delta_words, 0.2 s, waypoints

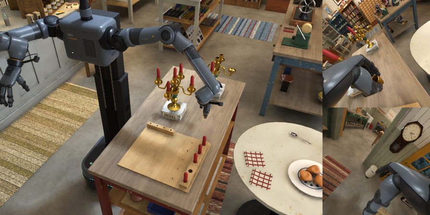R -643 781 1039, 0 100 0, -38 0 -93, 96, tips 17 -13 122, 29 106 123, 6 107 125, -18 107 121. L 248 1038 1224, 1 100 -1, -24 -1 -97, 19, tips 17 -28 123, 25 -62 125, 6 -63 124, -13 -42 57. Base. Camera 1205, 0 63 78, 100 0 0

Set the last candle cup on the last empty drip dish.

R right 0t500500500 L right 34 up 37 away 38 tipaway 1 ccw 7 close 14t502483496i499510497m500510496r500500500 B500500500
